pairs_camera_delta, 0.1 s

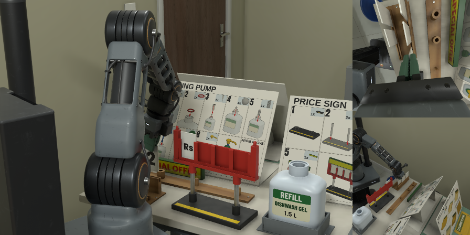R -78 80 1525, -26 86 44, 51 -26 82, 2. Camera 663, -2 -96 -29

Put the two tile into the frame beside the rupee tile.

position x=-1 y=-43 z=-13 rotation rx=-0.5 ry=+0.4 rz=+0.3 grip=-2
